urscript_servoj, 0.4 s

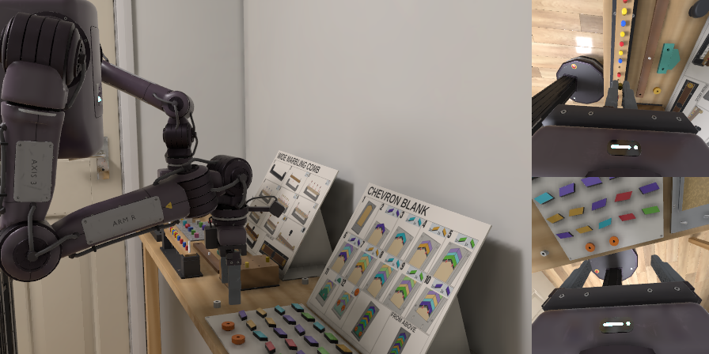R joints -12 1 -19 117 -9 -106 27, 360 -104 124, 0 0 -100, 0 -100 0, 110. L joints 87 98 -113 114 -65 -10 22, 296 453 138, 0 -1 -100, 99 16 0, 8. Torso joints 849. Base. Camera 229 -1284 531, 16 97 -17, 99 -17 -1
servoj([-0.2014, 0.0195, -0.3232, 2.0495, -0.1604, -1.8566, 0.4745]) # right
rq_move(0) # right
servoj([1.5143, 1.7148, -1.9772, 1.9844, -1.1352, -0.1680, 0.3924]) # left
rq_move(238) # left
set_torso([0.849])
set_base([0.000, 0.000, 0.0000])

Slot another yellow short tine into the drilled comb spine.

servoj([-0.2016, 0.0205, -0.3234, 2.0473, -0.1605, -1.8533, 0.4751]) # right
servoj([1.5312, 1.6970, -2.0876, 1.9207, -1.0376, -0.1773, 0.3368]) # left
rq_move(255) # left
set_torso([0.850])
set_base([0.000, 0.000, -0.0003])
